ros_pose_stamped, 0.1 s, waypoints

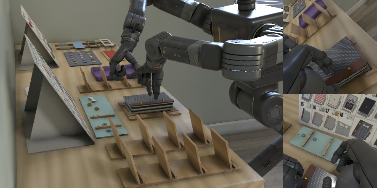R 480 -23 106, -23 51 -83, 97 13 -19, 17, tips 17 24 107, 17 69 108, 6 44 74, -10 40 66, -21 39 59. L 407 43 70, -1 -2 -100, 2 100 -3, 26, tips 15 -26 124, 24 -67 125, 6 -68 125, -10 -41 64, -22 -39 58. Base. Camera 825 1296 531, -27 -90 -33, -96 29 0
right_pose: {position: {x: 0.4800, y: -0.0230, z: 0.1057}, orientation: {x: -0.652, y: -0.700, z: -0.113, w: 0.269}}
right_gripper: {position: 0.0174}
right_thumb: {thumb_x: 0.0169, thumb_y: 0.0241, thumb_z: 0.1067}
right_index: {index_x: 0.0169, index_y: 0.0695, index_z: 0.1079}
right_middle: {middle_x: 0.0063, middle_y: 0.0435, middle_z: 0.0743}
right_ring: {ring_x: -0.0101, ring_y: 0.0405, ring_z: 0.0662}
right_little: {little_x: -0.0215, little_y: 0.0392, little_z: 0.0595}
left_pose: {position: {x: 0.4072, y: 0.0427, z: 0.0702}, orientation: {x: -0.011, y: -1.000, z: 0.013, w: 0.005}}
left_gripper: {position: 0.0261}
left_thumb: {thumb_x: 0.0149, thumb_y: -0.0262, thumb_z: 0.1244}
left_index: {index_x: 0.0237, index_y: -0.0670, index_z: 0.1254}
left_middle: {middle_x: 0.0062, middle_y: -0.0676, middle_z: 0.1249}
left_ring: {ring_x: -0.0096, ring_y: -0.0406, ring_z: 0.0638}
left_little: {little_x: -0.0218, little_y: -0.0395, little_z: 0.0582}
base: {forward: 0.0000, left: 0.0000, turn_left: 0.000}

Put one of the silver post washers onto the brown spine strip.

right_pose: {position: {x: 0.5618, y: 0.0672, z: 0.0861}, orientation: {x: -0.653, y: -0.754, z: -0.029, w: 0.065}}
right_gripper: {position: 0.0177}
right_thumb: {thumb_x: 0.0174, thumb_y: 0.0240, thumb_z: 0.1061}
right_index: {index_x: 0.0174, index_y: 0.0698, index_z: 0.1075}
right_middle: {middle_x: 0.0063, middle_y: 0.0435, middle_z: 0.0749}
right_ring: {ring_x: -0.0101, ring_y: 0.0405, ring_z: 0.0667}
right_little: {little_x: -0.0215, little_y: 0.0385, little_z: 0.0595}
left_pose: {position: {x: 0.4041, y: 0.1408, z: 0.1007}, orientation: {x: 0.170, y: -0.978, z: 0.086, w: 0.083}}
left_gripper: {position: 0.0251}
left_thumb: {thumb_x: 0.0150, thumb_y: -0.0260, thumb_z: 0.1245}
left_index: {index_x: 0.0237, index_y: -0.0666, index_z: 0.1256}
left_middle: {middle_x: 0.0062, middle_y: -0.0679, middle_z: 0.1250}
left_ring: {ring_x: -0.0096, ring_y: -0.0406, ring_z: 0.0642}
left_little: {little_x: -0.0216, little_y: -0.0395, little_z: 0.0585}
base: {forward: 0.0002, left: 0.0000, turn_left: -0.001}
